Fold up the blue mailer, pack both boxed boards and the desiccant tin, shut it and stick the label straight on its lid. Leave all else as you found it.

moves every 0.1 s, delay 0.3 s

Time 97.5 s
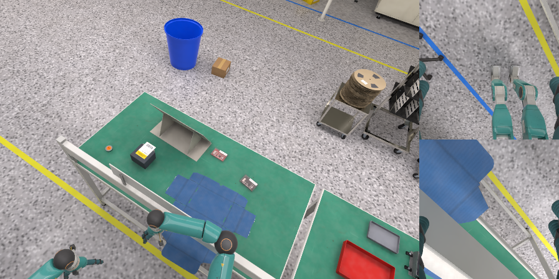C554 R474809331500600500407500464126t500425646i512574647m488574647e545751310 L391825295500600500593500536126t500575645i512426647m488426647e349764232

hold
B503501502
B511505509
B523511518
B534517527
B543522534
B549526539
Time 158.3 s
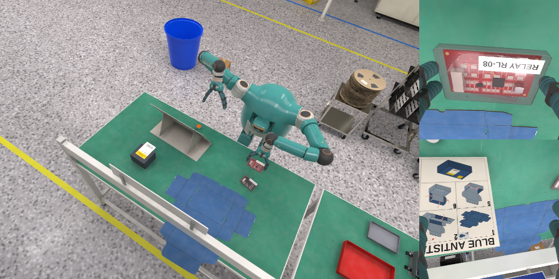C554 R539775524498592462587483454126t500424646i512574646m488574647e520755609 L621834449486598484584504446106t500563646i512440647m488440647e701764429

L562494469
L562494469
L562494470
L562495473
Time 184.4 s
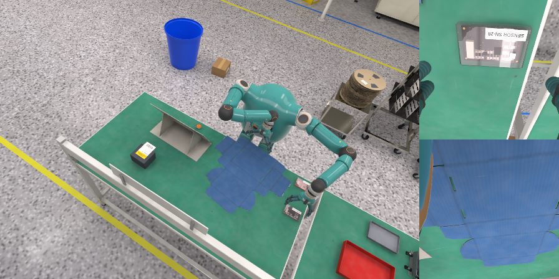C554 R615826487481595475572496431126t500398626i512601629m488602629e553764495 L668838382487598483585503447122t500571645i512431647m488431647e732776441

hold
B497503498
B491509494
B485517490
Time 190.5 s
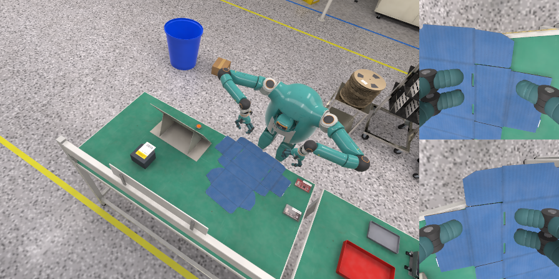C554 R598830516517597484574476437050t500464633i512532630m488532631e556774593 L667831459483597514574522436050t500535633i512468630m488468630e748778428

R500548500t500501499i500501500m500501500 L501550498t500500501i500500501m500500501
R500551500i500501500m500501500 L501552498t500499498i500499500m500499500
R500543501 L501543499500500500500m500499500
R500533501 L501532501
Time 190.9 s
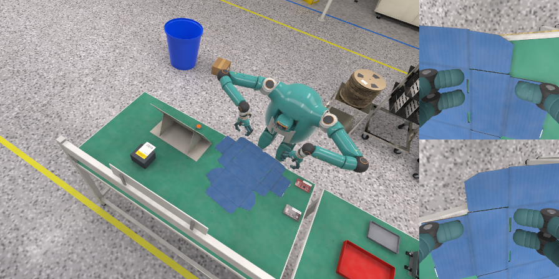C554 R597843516518597484574476437046t500467632i512530630m488530630e555780592 L667844458483597515574522436048t500534633i512469631m488469631e749784428

R500522500 L500521500
R500514500 L500513500
R500508500 L500508500
hold
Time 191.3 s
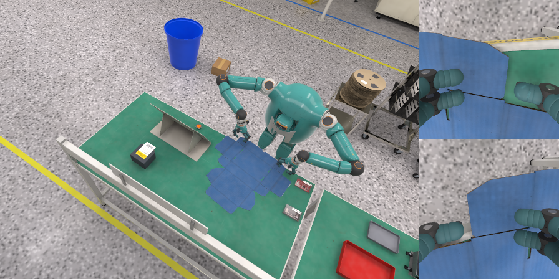C554 R597858516517597484574476437047t500467630i512531630m488532630e555788591 L667859458483597515574523436048t500533630i512468630m488468631e748793428

hold
R500500500
R503501497 L497500503t500501501
R506501495 L494500505
R507501494 L492500506
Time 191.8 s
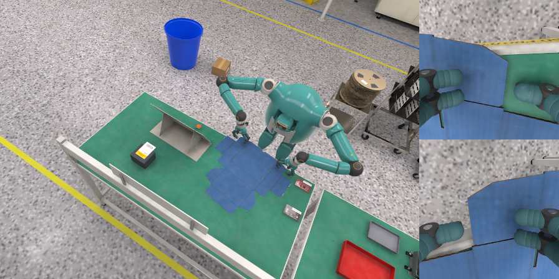C554 R597860516517597484574476437047t500467630i512531630m488532630e555789591 L667860458483597514574522436047t500532629i512468630m488468631e748794428

R507500494e500501489 L492499506t500501501
R506497495 L494497505
R505493495 L494494505t500497501
R504490496t500505500 L495491504t500495500
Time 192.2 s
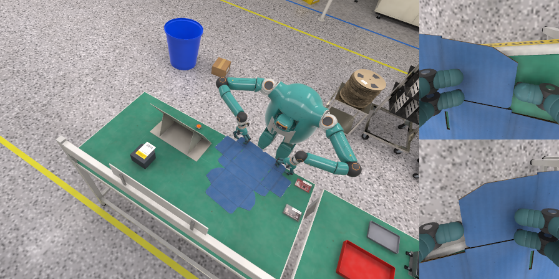C554 R600860514517597484574477436048t500466630i512531630m488532630e555791588 L665860460483598514574522436050t500535630i512468630m488468631e745795427

R504488497 L496488503t500492499e497492498
R505487497t500508498 L496487504t500491498e497491498
R506487496t500510497 L495487505t500489498
R507487495t500511497 L493487506t500488497
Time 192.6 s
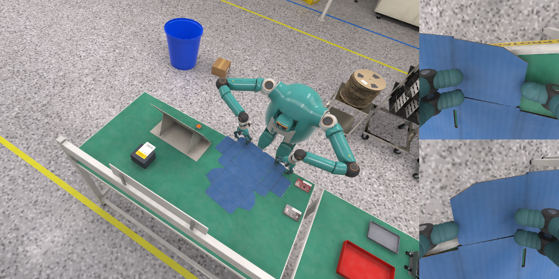C554 R601857513517597484573477436053t500461631i512531630m488532630e555789586 L664858461484598514574522436055t500540632i512468630m488468631e743793427

R508488494499499499500t500512497 L491487507t500487496
R510488492 L489487508t500486496
R512487490t500512497 L487488510t500485496
R514489489t500512499 L485489512t500484497
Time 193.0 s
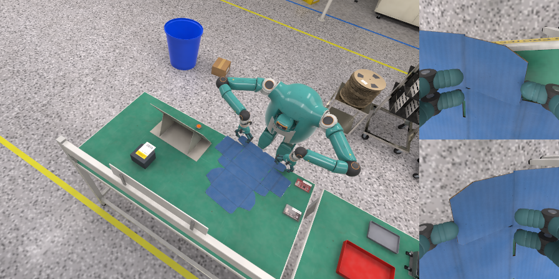C554 R602852512516597485574478436052t500462630i512531630m488532630e555787585 L663852462484598514574521436055t500540632i512468630m488468631e741791426

R515492488t500511499 L483492514t500485498
R516498487t500509500 L482500514t500487499
R514500486t500505500 L483503512t500493500
R516501487t500501501 L484502513501500502500t500498501
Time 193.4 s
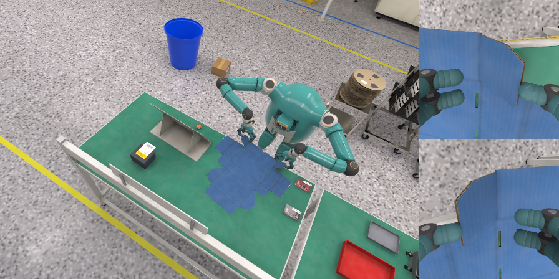C554 R606845509516597484574477437044t500470626i512531630m488532630e555786579 L659845465484598513574521436047t500532627i512468630m488468631e735790425

R518504487498500498500t500499501 L484504514502500503500t500507502
R517507486497500496500t500493502 L483506514504500504500t500510501
R516509486495500494500t500492501 L483508513505500506500
R515511488492500491500t500492501 L486511512507500509500t500505500
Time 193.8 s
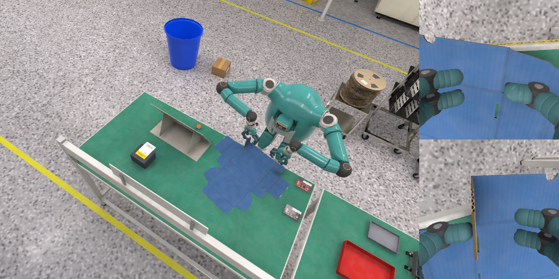C554 R613846503518597484574476437038t500476628i512532630m488532630e556789570 L652847472482597515574523436038t500523628i512468630m488468631e726794425

R513513490491500489500t500494501 L489513510509500511500
R509515493492500490500t500497501e500515514 L492514507508500510500
R505514495494500493500t500500501 L495514504505500507500
R502509498t500501500 L497509502503500504500
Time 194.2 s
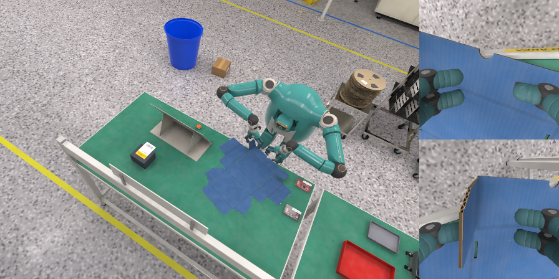C554 R620850497528593475571462440047t500467629i512532630m488532630e557796570 L645851478472593524570537439047t500532629i512468630m488468631e727801426

R501504500499500499500
Rt500501499
hold
Rt500501500
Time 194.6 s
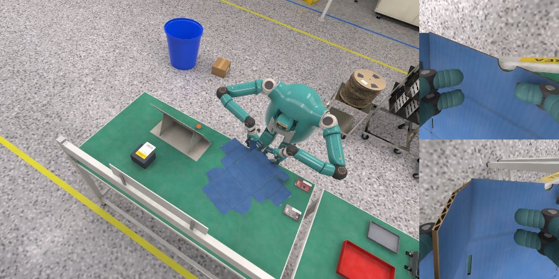C554 R622855495536588469567452443048t500466630i512532630m488532630e557800573 L643855479464588531567547442048t500533629i512468630m488468631e730805427

R497494502503500503500 L502495498497500497500
R494486505507500509500 L506486495493500491500
R490483508509500511500 L511484491491500489500
R485488512509500510500 L516488487491500490500
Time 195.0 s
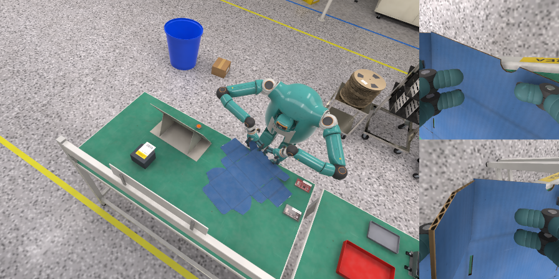C554 R622855496536588469567453443047t500467629i512532630m488532630e557799572 L643855479465589531567546442048t500533629i512468630m488468631e729804427

R482495515507500508500 L519495485493500492500
R481499516505500506500 L519499485495500494500
R475501505503500504500 L509502478497500496500
R468502488 L494502466499500498500
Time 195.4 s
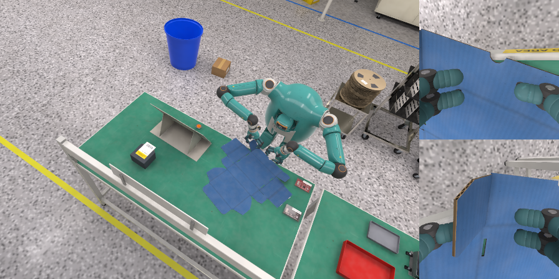C554 R616849500522595480573470438047t500467630i512532630m488532630e556791569 L648850474478596518572529437048t500533629i512468630m488468631e727796425

R462503476 L484502456
R458503471 L480502453e494495499
R457503470 L480503452
R456503471 L481504452
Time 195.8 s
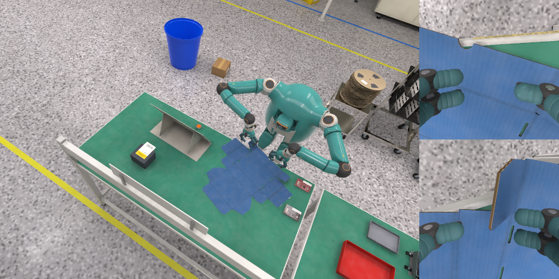C554 R604850500518597484574476437047t500467630i512532630m488532630e556790572 L650850462482597515574523437048t500533629i512468630m488468631e729794425

R456504473e503500487 L482504452
R456504473e504500484 L482504451
R456504473e505502480 L482504451
R456505473 L482505451
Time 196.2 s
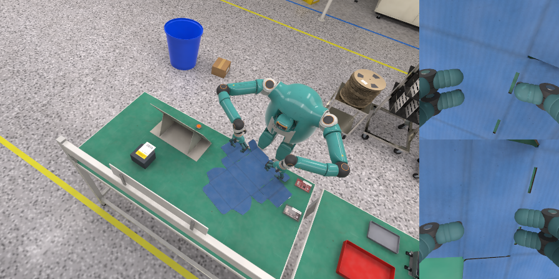C554 R584851487518597484574476437047t500467630i512532630m488532630e556790568 L641852441483597516574523437048t500533629i512468630m488468631e725794425

R464509478 L486508461
R477514486 L491514475
R490516494 L496517488
R497514498 L499515496
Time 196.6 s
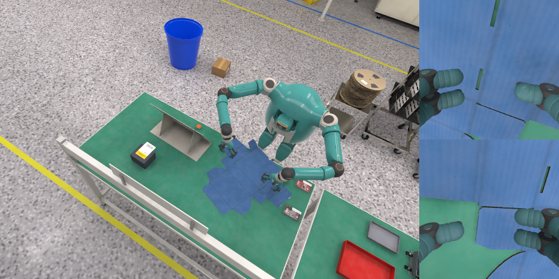C554 R565853476518597484574476437047t500467630i512532630m488532630e559792558 L632854420483597516574524436048t500533629i512468630m488468631e715795426

R499510500 L500509500
L500504500
hold
Lt500501501
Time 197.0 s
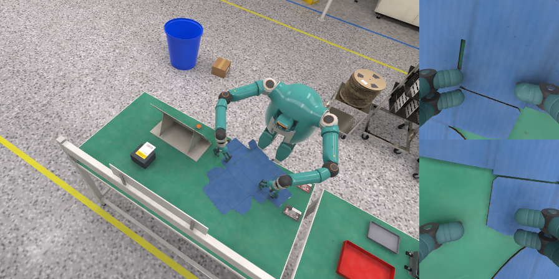C554 R561859473517597483574476437047t500467630i512532630m488532630e560795556 L631860416482597515574523436047t500532629i512468630m488468631e713798427

Rt500498501 Lt500501502
R501496500 L500497500
R501487500 L500488500
R503482499500503500500 L496483493500503500500
R509484499500507500500 L492484482500507500500
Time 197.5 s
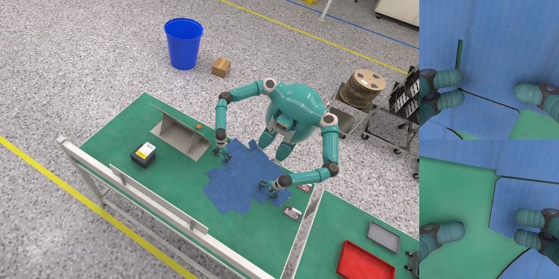C554 R561859473517597483574477437046t500468629i512532630m488532630e560795556 L631860416483597514574522436047t500532629i512468630m488468631e713798427

R513492498500511500500t500501499 L488492474501511500500t500500499
R515499497500513500500 L486499468500513500500
R512507498500510500500 L489508476499510500500
R506515499 L496515489
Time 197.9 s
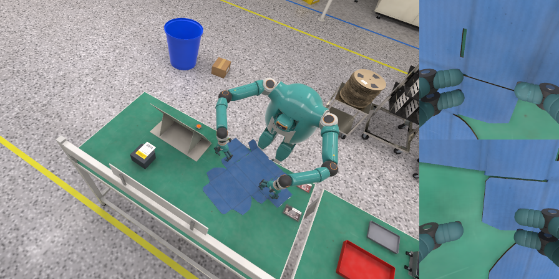C554 R563853473516597482569477432048t500466630i512532630m488532630e559793557 L628854410484597516569523431048t500533630i512468630m488468631e706795428

R502516500e501505499 L500516497
R501513500 L501513499500500500500
R499507500 L500507500
hold
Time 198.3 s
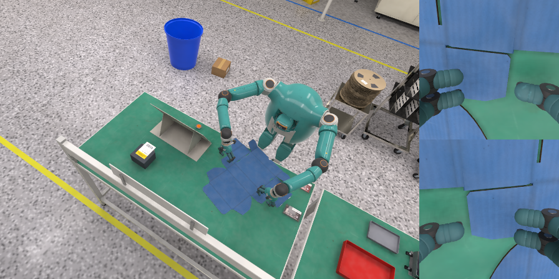C554 R567857472514597481561476424047t500468629i512532630m488532630e559795557 L625858403486597518561523424048t500533629i512468630m488468631e696797431

Rt500499501 Lt500500501
L500501500
hold
hold
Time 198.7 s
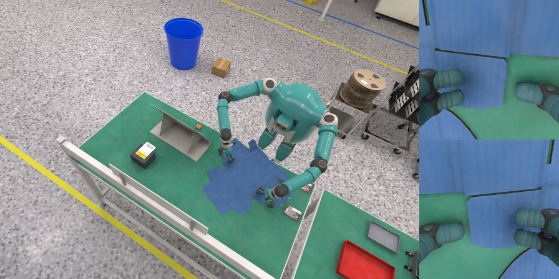C554 R567859472514597481561476424046t500468629i512532630m488532630e560795557 L625860403486597518560523424048t500533629i512468630m488468631e696798432

R503501497t500498501 L497501503
R506501494 L495501507
R507501493t500498501 L493501508
R507501493t500499501 L494500507
R506498494500500499500t500500501 L495497506
R506495494t500502501 L495495506
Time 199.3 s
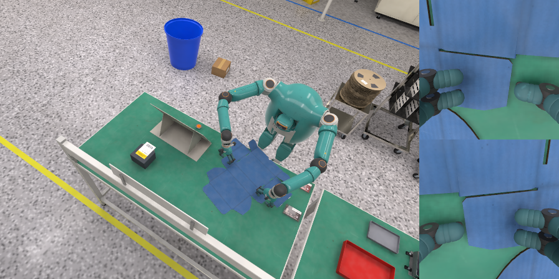C554 R569859471513597481561477424047t500467629i512532630m488532630e560795555 L623860404486597518560523424048t500533630i512468630m488468631e696798432

R505492494t500504501 L495492505t500496500
R505488495t500506500 L495488505t500494499
R505486495t500509498 L495487505t500492499e500491498
R506487494t500510497 L495488506t500491498e500491499
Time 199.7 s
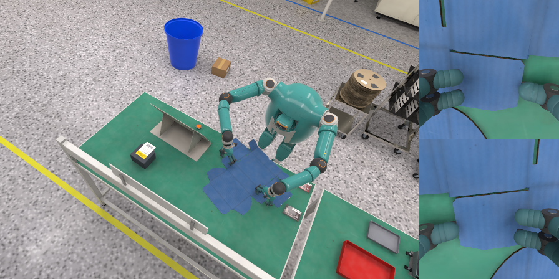C554 R570858469514597482561477424053t500461631i512532630m488532630e561795554 L622859406487598518561522424053t500538631i512468630m488468631e696797432

R507488493t500511497 L494488507t500490497
R509486491t500512497 L492487509t500488497
R511487489t500513496 L490489512t500488497
R512489487t500514496 L488490514t500487497
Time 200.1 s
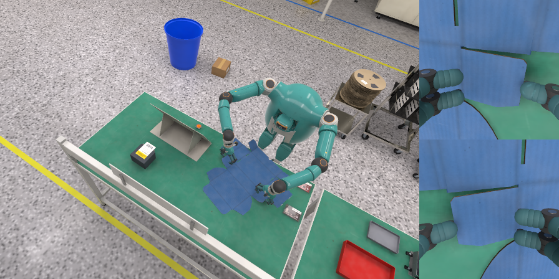C554 R570853468513597482560477424054t500460632i512532630m488532630e561792553 L622854407487598517561522424054t500539632i512468630m488468631e696793431

R515491484t500515497 L486492516t500487497
R517495482t500515498 L484496518t500487498
R518501480t500513501 L483502520t500489500
R518507480t500510502 L484508519t500492501
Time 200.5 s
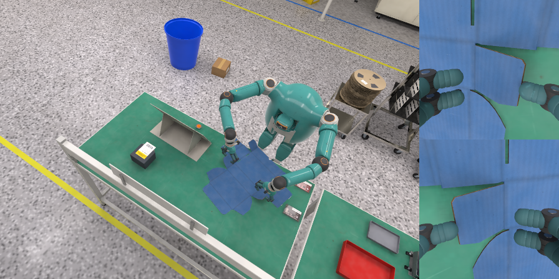C554 R572847466513598482560478423051t500463629i512532630m488532630e562789549 L620847409487598516561521424051t500536629i512468630m488468631e695790431

R517511481499500498500t500502506 L484511518503500501500t500499505
R516513482497500497500e506506489 L485513518504500502500t500505507
R514504482494500497500t500496504 L485505517504500505500t500506504
R514504485493500495500t500494503 L486504517506500506500t500507503
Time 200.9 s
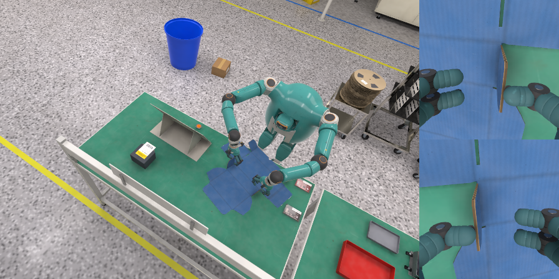C554 R579845459514597482561477424034t500480624i512532630m488532630e566791542 L614845417486597517560522424034t500519623i512468630m488468631e691792433

R513511487491500492500t500492503 L488510515509500508500t500508503
R510514488489500491500t500491501 L490514511511500509500t500507502
R507516491490500492500t500492501 L493516508510500508500t500506501
R504515495493500494500t500494500 L495515506506500506500t500505501
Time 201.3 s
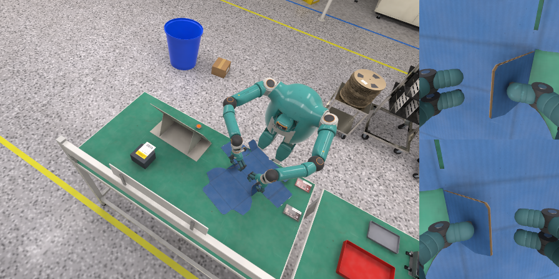C554 R585848451520594474559467426040t500475630i512532630m488532630e567794541 L608849424480595526559532426043t500528629i512468630m488468631e690796434

R502510498 L498511503503500503500
Rt500497500
Lt500501500
hold
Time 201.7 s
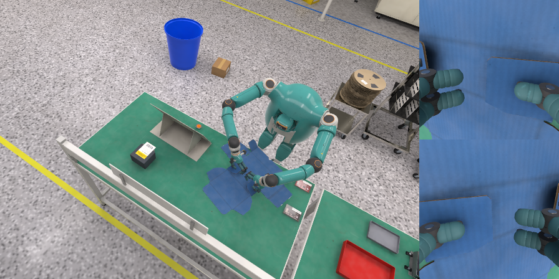C554 R588854447529588462555452431048t500467631i512532630m488532630e566801544 L604855428471588537555547431049t500534631i512468630m488468631e691802435

Rt500499501
R497496503504500503500 L503495497497500497500t500500501
R494488507509500507500t500500501 L506486493491500492500e498480497
R490483511510500509500 L509483488489500491500t500499501
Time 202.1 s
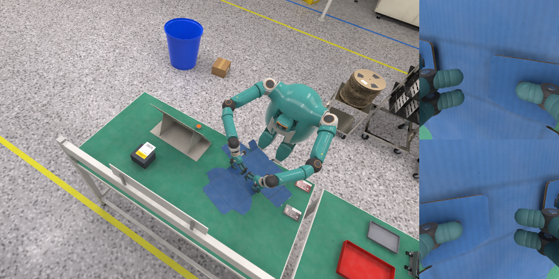C554 R588854447529588462555452431048t500466631i512532630m488532630e567801543 L604855428470588537555547431049t500535631i512468630m488468631e691802435

R487488515510500509500 L513488484490500492500t500499500
R485496518508500507500t500501499 L516497482493500493500t500499498
R484500519506500504500t500501498 L517500481495500495500t500499498
R496502526504500502500t500501498 L525502492497500497500
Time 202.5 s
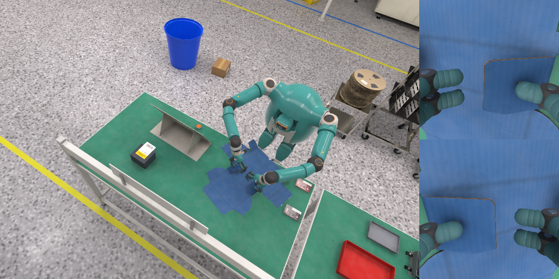C554 R584849451520594473559467426049t500466631i512532630m488532630e567793541 L608850424480595525559532426049t500534632i512468630m488468631e691794434

R514502534e486496526 L537502509
R525502540e485495531 L546502517499500500500
R528502544500500500500 L550502518
R527504546 L551503516
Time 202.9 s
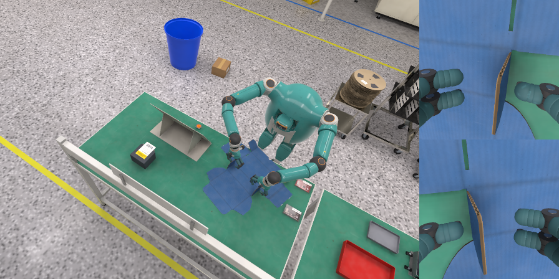C554 R581850462515597481560476424047t500467630i512532630m488532630e562791548 L618851419486597518560523424048t500533630i512468630m488468631e701794429

R525505546 L552503513e554495496
R525504544 L550503513e551492500
R527504540 L547504515e547493503
R526504534 L540505517e539494505
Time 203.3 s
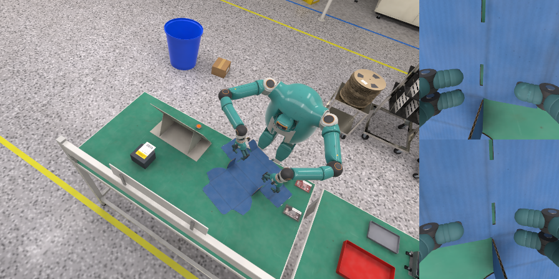C554 R594851481514597480560476424047t500467629i512532630m488532630e557790563 L640851425485597517560522424048t500533630i512468630m488468631e726793425

R525505527 L532506518e531495505
R524504522 L527504519e526493506
R524505521 L526505520
R517502514 L517503514
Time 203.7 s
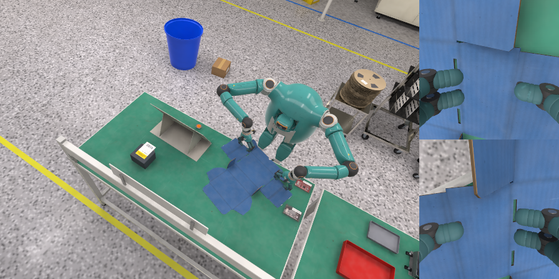C554 R605852497514597480560476424047t500467629i512532630m488532630e556791570 L659853432485597517560523424048t500533630i512468630m488468631e744790427

R508502507 L507503506
hold
hold
R503499495 L499506502
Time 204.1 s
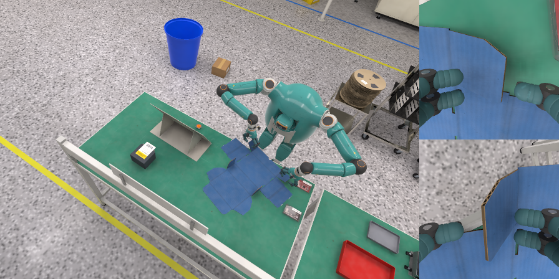C554 R614854505515597481560476424047t500467629i512532630m488532630e556792571 L668855438485597517560523424048t500533630i512468630m488468631e751788428

R506499491 L498512504
R508501490 L496512505
R508501490 L495508505
R506498493 L494504507
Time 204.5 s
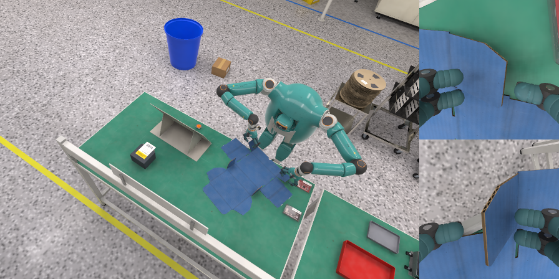C554 R615854503515597481561476424047t500467629i512532630m488532630e556793568 L668856439486597518560523424048t500533630i512468630m488468631e750790428

R504496496 L493500509
R502496497 L494496508
R501497498 L495492505
R501498499 L496490504
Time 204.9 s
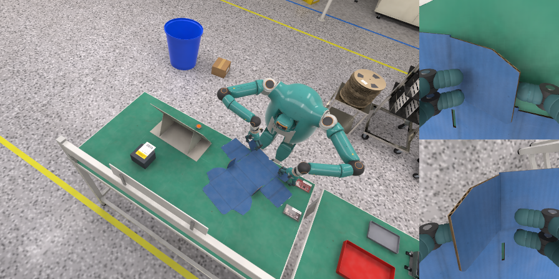C554 R618853500515597481561476424047t500467629i512532630m488532630e557793563 L665859442486597518560523424048t500533630i512468630m488468631e748792428

R501499499 L497489504
R501498499 L496489505
R501497498 L494488506
R503495496 L493489508
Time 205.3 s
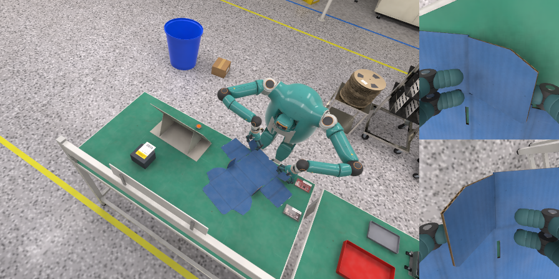C554 R619852499515597481561476424047t500467629i512532630m488532630e558793563 L664856444486597518560523424048t500533630i512468630m488468631e746791427

R505493494 L493490509
R508492492 L492491509
R509492490t500500501 L491493510
R509494489 L490495512
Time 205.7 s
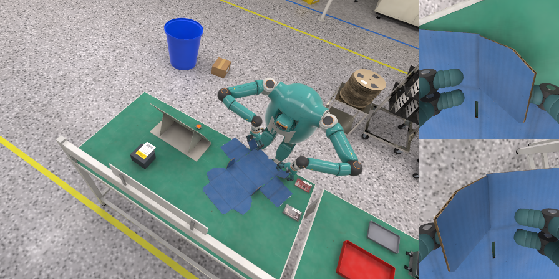C554 R619851498515597481561476424048t500467629i512532630m488532630e558792560 L661851447486597518560523424048t500533630i512468630m488468631e743790427

R509496489 L490496512
R510498489t500501500 L490498512501500500500
R509500489499500499500t500502499 L491500511502500501500
R506501493 L495501506t500499500
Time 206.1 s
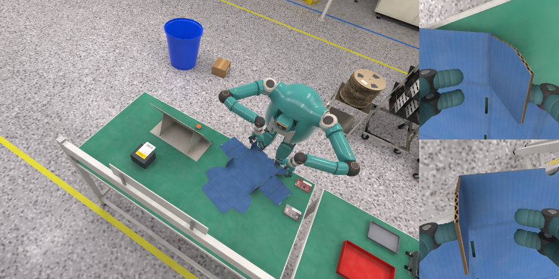C554 R623848493515597481561476424048t500466630i512532630m488532630e560792554 L657848452486597518560523424049t500534630i512468630m488468631e738790426

Rt500502499
Rt500502500
L500500500t500499500
R499500500499500500500 L499500501
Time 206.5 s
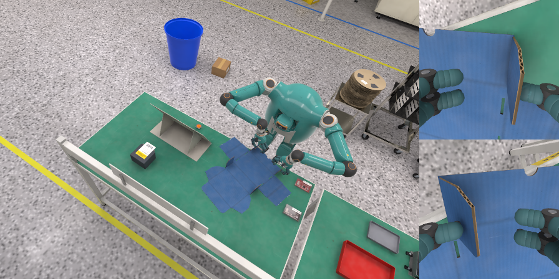C554 R626847490516597481560475424048t500466630i512532630m488532630e562792550 L654848455485597519560524424048t500533630i512468630m488468631e736792425

R497501502498498499500 L497501506501498501500
R494502505497497498500 L494501512503497503500t500499500
R493502507498496498500 L491501517502496502500
R492500508499495499500 L490500520501496500500
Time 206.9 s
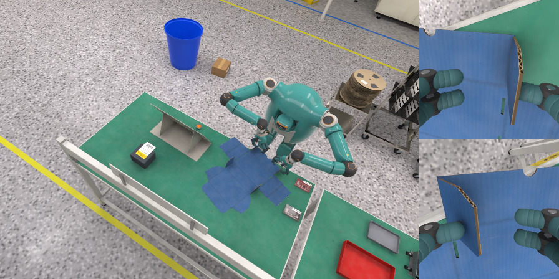C554 R626847490516597480561474425047t500468630i512532630m488532630e561793552 L654848456485597520561525424048t500533630i512468630m488468631e736792425

R491500508500495499500 L490500522500495500500t500499501e484501498
R490500508500494500500t500499500e495494513 L490500522500494500500
R490500509500494500500 L491501520500494500500
R491500508500494500500 L491501518500494500500
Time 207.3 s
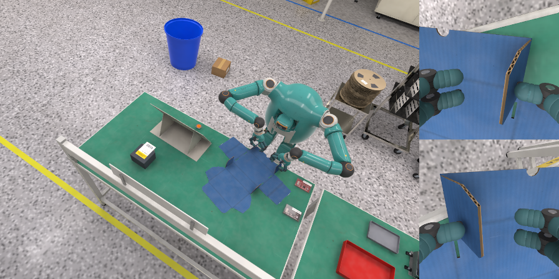C554 R623848493519596478565471430046t500468630i512532630m488532630e559793559 L651848464482596521565528429048t500533630i512468630m488468631e731794425

R493501506501495500500 L493502516500495500500
R495501504500496500500 L495501512500496500500
R497501503 L497500508
R498501502500499500500 L498500504500498500500t500501500
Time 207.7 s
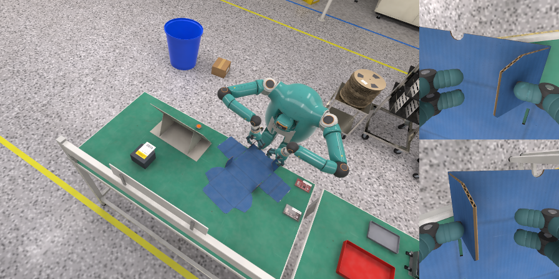C554 R619848497521596480571471436047t500467630i512532630m488532630e557791564 L647848472480596519571528435048t500533631i512468630m488468631e724795425

hold
L499500501
hold
hold
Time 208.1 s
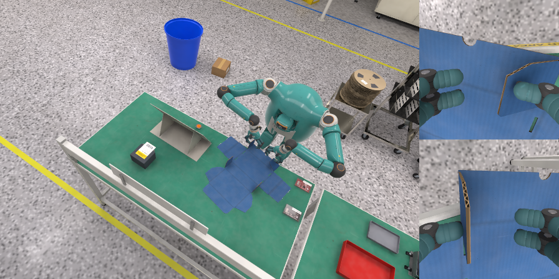C554 R618848498522596481573471438047t500467630i512532630m488532630e557791565 L646849475479596518573527438048t500533631i512468630m488468631e722796426

R503499498501505501500t500500501 L497504493503506504500
R507498496501510501500 L494508488505511507500t500500501
R509499493500508500500 L497510490506508507500
R509500492498503498500 L500510496506503506500
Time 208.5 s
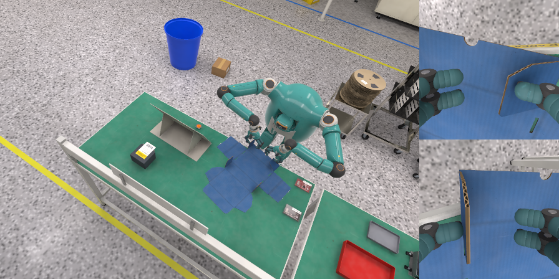C554 R618848498521596481572471437047t500467630i512532630m488532630e557791564 L645849475479596519572528437048t500534631i512468630m488468631e723797426

R508502492497500497500 L501509499506500506500
R508504492496500496500t500501500 L501508499505500505500
R508506492496500496500 L502507499504500503500
R506507494495500495500 L502505499502500502500
